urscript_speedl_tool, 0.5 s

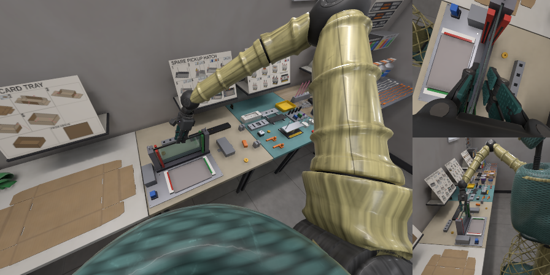R -140 558 491, -31 94 -15, -42 1 91, 18. Base. Head -11 48. Camera 761, 0 75 67, 100 0 0

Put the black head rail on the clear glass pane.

speedl(in_tool([-0.145, 0.105, -0.142, -0.01, -0.19, 0.00]), a=5)
rq_move(123)
set_base([0.000, 0.000, 0.000])
set_head([0.00, 0.00])
